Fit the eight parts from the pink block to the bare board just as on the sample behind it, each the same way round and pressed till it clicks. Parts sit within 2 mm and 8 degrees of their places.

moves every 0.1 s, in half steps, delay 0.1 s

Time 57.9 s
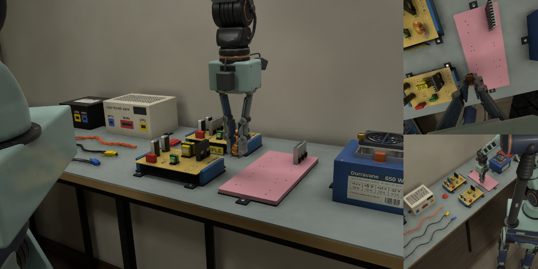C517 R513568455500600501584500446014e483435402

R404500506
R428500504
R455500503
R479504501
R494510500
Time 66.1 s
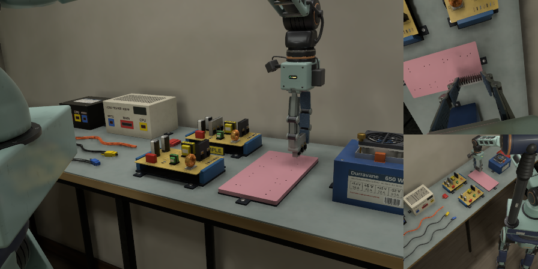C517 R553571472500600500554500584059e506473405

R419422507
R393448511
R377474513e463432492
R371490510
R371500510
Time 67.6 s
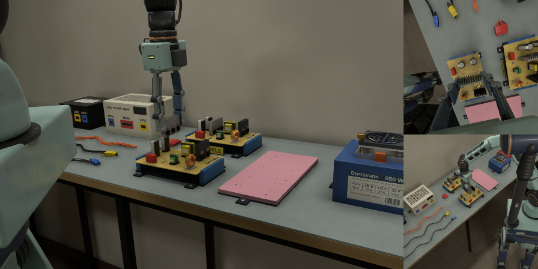C517 R477560479500600500554500584059e478437408

R499548501
R500532500
R501514501
R500506497
hold
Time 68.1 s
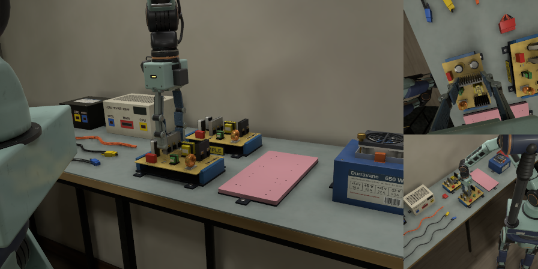C517 R477570479500600500554500584059e480442412

R500500500
hold
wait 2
R500502500
R499506499
R499512499
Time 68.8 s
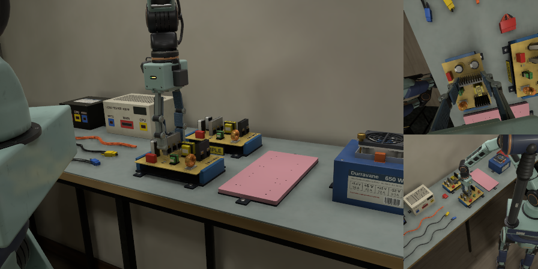C517 R477570479500600500554500584059e480443413

R500514500
hold
hold
hold
R500512500
R500522500
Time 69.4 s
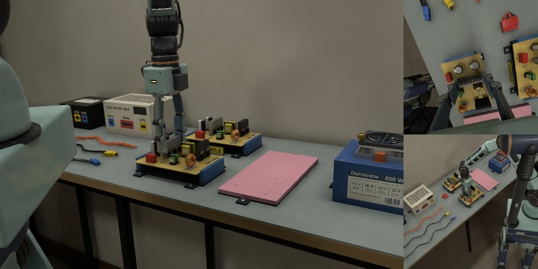C517 R477572479500600500554500584059e480443413

R500530500
R500534500
R500534500
hold
hold
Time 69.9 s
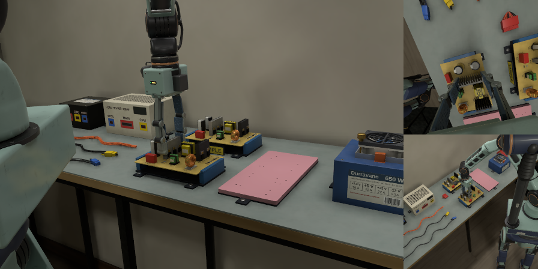C517 R477573479500600500554500584059e480444414

hold
R500514500
R500500500
R500496500
hold
hold
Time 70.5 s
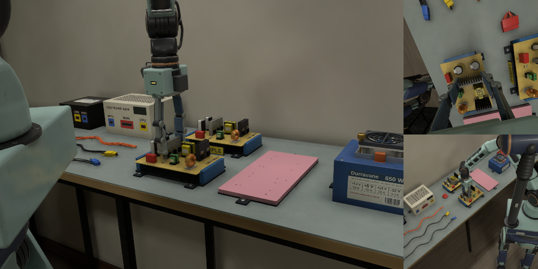C517 R477573479500600500554500584058e480444413

hold
hold
R500496500500500500510
R500496500500500500509
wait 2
R500496500
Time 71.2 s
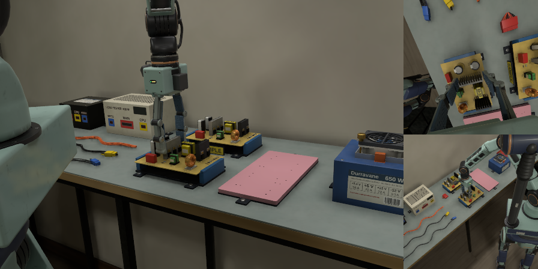C517 R477572479500600500554500584068e480443413

R500486500
R500466500
R500444500
R499428499
R500422497
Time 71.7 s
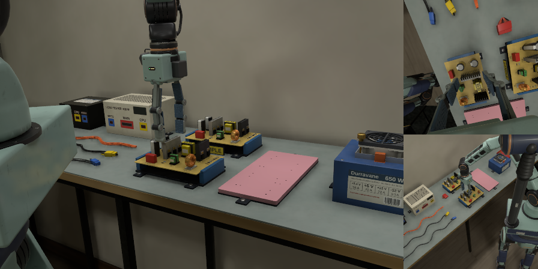C517 R477563479500600500554500584068e479439410

R496422490499500501503
R490422476
R484428465
R483440458
R486458463
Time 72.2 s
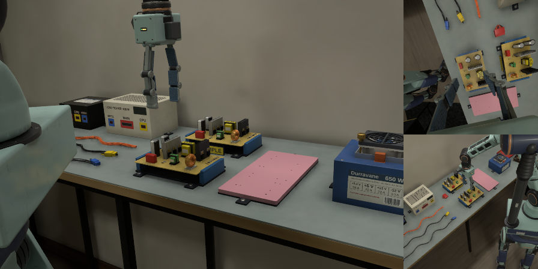C517 R475542473500600500554500584071e474427399

R492476477
R496490490
hold
hold
hold
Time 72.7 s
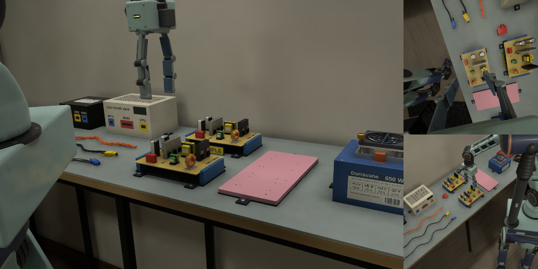C517 R473537468500600500554500584071e471422393

hold
hold
hold
hold
hold
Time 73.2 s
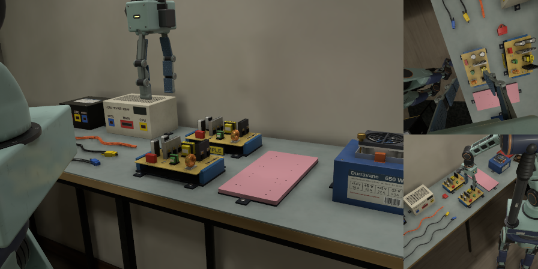C517 R473537468500600500554500584071e471422393

hold
hold
hold
hold
hold
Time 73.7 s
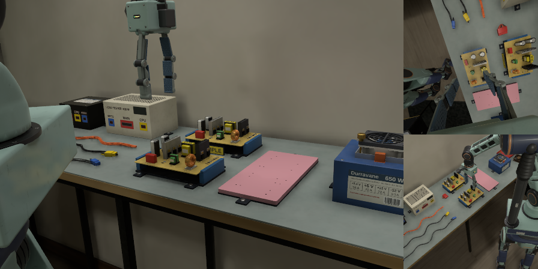C517 R473537468500600500554500584071e471422393

done
